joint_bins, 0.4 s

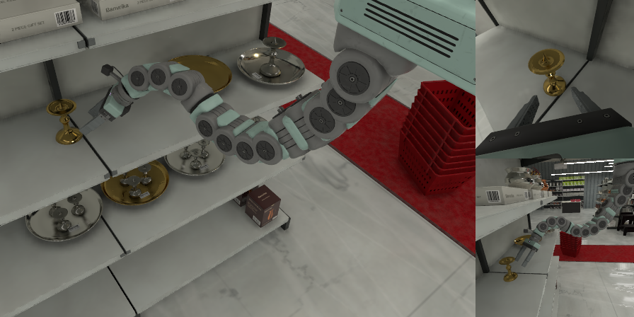R joints -12 12 -2 21 22 -27 148, 770 316 68, 47 56 -69, 76 -65 0, 77. Torso joints 426. Base. Camera -244 626 882, 54 -49 -69, -62 -78 8

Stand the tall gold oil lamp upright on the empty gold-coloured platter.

123 134 127 118 124 136 125 178 128 128 128 128
